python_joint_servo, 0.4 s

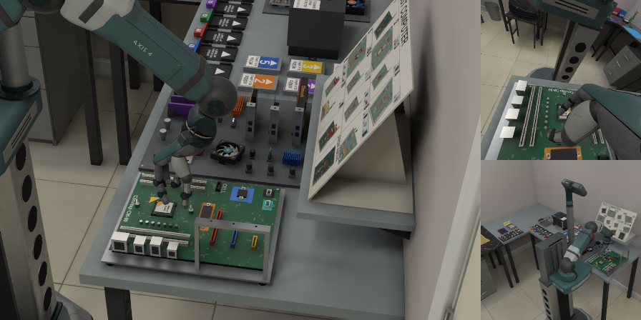R joints -95 54 78 72 -138, 50 504 76, 40 12 -91, -47 -83 -31, 19, tips 15 23 125, 15 71 126, 7 43 74. Torso joints 624. Base. Camera 1174 741 1040, -79 -8 -60, -11 99 2
arm.servo_j([-1.658, 0.943, 1.366, 1.249, -2.404])
arm.gripper.move(0.019)
arm.move_thumb(0.015, 0.023, 0.125)
arm.move_index(0.015, 0.071, 0.126)
arm.move_middle(0.007, 0.043, 0.074)
torso.move(0.624)
base.move(0.000, 0.000, 0.000)

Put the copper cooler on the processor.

arm.servo_j([-1.634, 0.898, 1.397, 1.141, -2.135])
arm.move_index(0.015, 0.071, 0.125)
